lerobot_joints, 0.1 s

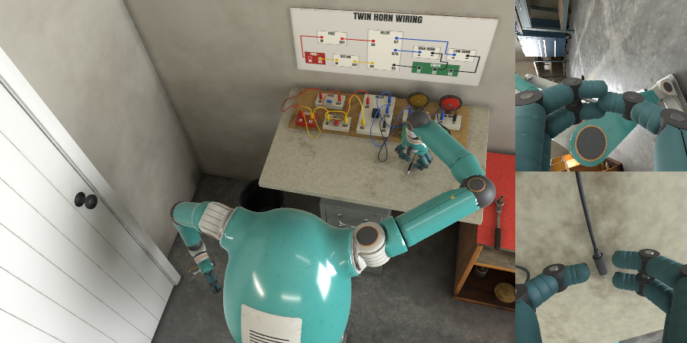R joints 118 86 -84 103 -79 86 -26, 518 -313 890, 2 -2 -100, -36 -93 1, 19, tips 0 -19 129, 12 18 131, -12 18 131. L joints 45 56 -110 54 -23 70 0, 24 370 455, -68 -63 -38, 24 29 -92, 0, tips 0 6 129, 12 -3 130, -12 -3 130. Torso joints 361. Base. Camera -509 -291 2340, 50 29 -82, 29 -94 -16
{"right_j1.pos": 118.1, "right_j2.pos": 85.9, "right_j3.pos": -83.7, "right_j4.pos": 103.2, "right_j5.pos": -78.7, "right_j6.pos": 86.4, "right_j7.pos": -25.9, "right_grip.pos": 15, "right_thumb_x.pos": 0.0, "right_thumb_y.pos": -18.8, "right_thumb_z.pos": 129.1, "right_index_x.pos": 11.5, "right_index_y.pos": 17.7, "right_index_z.pos": 130.6, "right_middle_x.pos": -11.5, "right_middle_y.pos": 17.7, "right_middle_z.pos": 130.9, "left_j1.pos": 44.9, "left_j2.pos": 56.5, "left_j3.pos": -109.8, "left_j4.pos": 53.5, "left_j5.pos": -22.6, "left_j6.pos": 69.5, "left_j7.pos": 0.0, "left_grip.pos": 0, "left_thumb_x.pos": 0.0, "left_thumb_y.pos": 6.1, "left_thumb_z.pos": 128.7, "left_index_x.pos": 11.5, "left_index_y.pos": -2.7, "left_index_z.pos": 129.9, "left_middle_x.pos": -11.5, "left_middle_y.pos": -2.6, "left_middle_z.pos": 130.0, "t1.pos": 360.9, "forward.pos": 0.0, "left.pos": 0.0, "turn_left.pos": 0.0}

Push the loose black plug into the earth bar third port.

{"right_j1.pos": 117.1, "right_j2.pos": 87.9, "right_j3.pos": -83.5, "right_j4.pos": 108.7, "right_j5.pos": -83.9, "right_j6.pos": 82.2, "right_j7.pos": -26.5, "right_grip.pos": 15, "right_thumb_x.pos": 0.0, "right_thumb_y.pos": -19.5, "right_thumb_z.pos": 129.8, "right_index_x.pos": 11.5, "right_index_y.pos": 17.6, "right_index_z.pos": 130.6, "right_middle_x.pos": -11.5, "right_middle_y.pos": 18.2, "right_middle_z.pos": 131.0, "left_j1.pos": 44.9, "left_j2.pos": 56.5, "left_j3.pos": -109.8, "left_j4.pos": 53.5, "left_j5.pos": -22.6, "left_j6.pos": 69.6, "left_j7.pos": 0.0, "left_grip.pos": 0, "left_thumb_x.pos": 0.0, "left_thumb_y.pos": 6.1, "left_thumb_z.pos": 128.7, "left_index_x.pos": 11.5, "left_index_y.pos": -2.3, "left_index_z.pos": 130.2, "left_middle_x.pos": -11.5, "left_middle_y.pos": -2.4, "left_middle_z.pos": 130.0, "t1.pos": 360.9, "forward.pos": -0.1, "left.pos": 0.0, "turn_left.pos": 0.0}
